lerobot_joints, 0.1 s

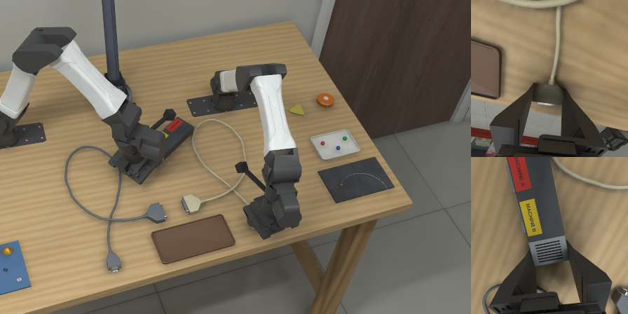R joints 51 20 112 42 72 107, 217 48 816, -18 28 -94, 82 58 1, 56. L joints 5 43 69 66 91 14, 470 257 812, 2 1 -100, -17 99 1, 52. Camera 1477 -368 2391, -58 30 -76, 32 94 13
{"right_j1.pos": 51.5, "right_j2.pos": 19.9, "right_j3.pos": 111.6, "right_j4.pos": 42.3, "right_j5.pos": 71.5, "right_j6.pos": 107.2, "right_grip.pos": 75, "left_j1.pos": 4.7, "left_j2.pos": 43.5, "left_j3.pos": 69.3, "left_j4.pos": 66.3, "left_j5.pos": 90.6, "left_j6.pos": 14.3, "left_grip.pos": 69}

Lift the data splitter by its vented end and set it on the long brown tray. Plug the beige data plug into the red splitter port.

{"right_j1.pos": 51.5, "right_j2.pos": 19.2, "right_j3.pos": 111.6, "right_j4.pos": 42.3, "right_j5.pos": 71.5, "right_j6.pos": 105.7, "right_grip.pos": 61, "left_j1.pos": 3.2, "left_j2.pos": 41.5, "left_j3.pos": 72.1, "left_j4.pos": 66.3, "left_j5.pos": 90.2, "left_j6.pos": 11.9, "left_grip.pos": 56}
